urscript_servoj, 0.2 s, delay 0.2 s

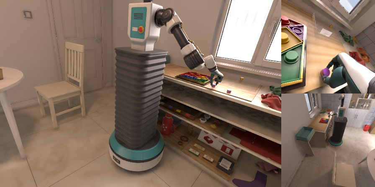R joints -20 46 106 8 -60 64, 361 -491 846, 2 -2 -100, 76 -65 2, 14, tips 15 27 125, 15 67 126, 6 44 71, -9 40 63, -21 39 56. Torso joints 409. Base. Camera -940 -750 1215, 72 57 -40, 65 -76 7
servoj([-0.3557, 0.8045, 1.8541, 0.1463, -1.0442, 1.1190])
rq_move(219)
set_thumb([0.015, 0.027, 0.125])
set_index([0.015, 0.067, 0.126])
set_middle([0.006, 0.044, 0.071])
set_ring([-0.009, 0.040, 0.063])
set_little([-0.021, 0.039, 0.056])
set_torso([0.409])
set_base([0.000, 0.000, 0.0000])

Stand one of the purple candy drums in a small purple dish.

servoj([-0.2347, 0.7052, 1.9985, 0.2043, -1.1882, 0.8294])
rq_move(255)
set_thumb([0.016, 0.036, 0.123])
set_index([0.016, 0.058, 0.124])
set_middle([0.006, 0.044, 0.067])
set_ring([-0.009, 0.040, 0.059])
set_little([-0.021, 0.040, 0.053])
